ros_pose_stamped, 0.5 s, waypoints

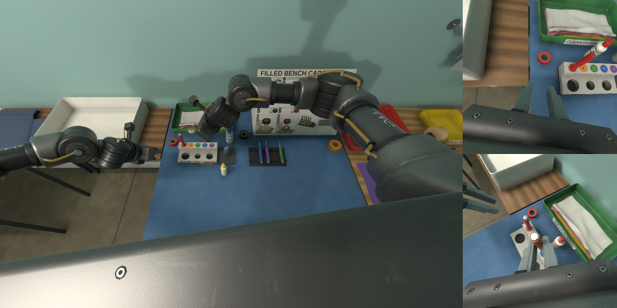R 561 62 174, 41 49 -77, 86 -48 15, 13. L 533 251 106, 53 -21 -82, -35 -94 1, 28. Camera 117 -10 703, 51 -7 -86, -14 -99 0
right_pose: {position: {x: 0.5607, y: 0.0616, z: 0.1740}, orientation: {x: -0.798, y: -0.499, z: -0.322, w: 0.106}}
right_gripper: {position: 0.0128}
left_pose: {position: {x: 0.5327, y: 0.2505, z: 0.1060}, orientation: {x: 0.938, y: -0.171, z: 0.295, w: 0.058}}
left_gripper: {position: 0.0278}

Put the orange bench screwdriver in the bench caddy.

right_pose: {position: {x: 0.5732, y: 0.1076, z: 0.1386}, orientation: {x: -0.832, y: -0.403, z: -0.344, w: 0.162}}
right_gripper: {position: 0.0000}
left_pose: {position: {x: 0.5328, y: 0.2507, z: 0.1059}, orientation: {x: 0.938, y: -0.170, z: 0.295, w: 0.058}}
